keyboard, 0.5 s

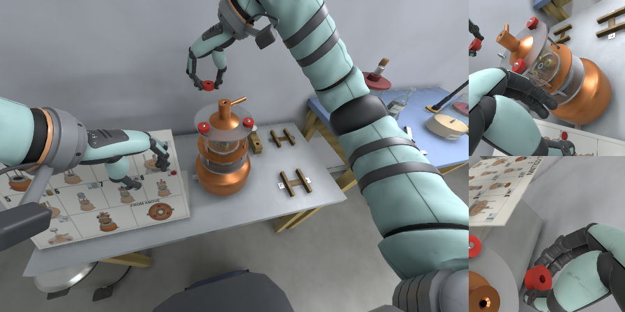R -46 182 348, 0 99 13, -100 0 0, 21, tips 12 23 104, 20 58 105, 6 57 104. L -133 242 143, 0 100 0, -57 0 -82, 36, tips 13 -15 104, 20 -64 106, 6 -63 105. Base. Head -14 37. Camera 525, 5 79 62, 100 -6 0

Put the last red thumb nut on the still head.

R> d18 f34 w35 q2 x15
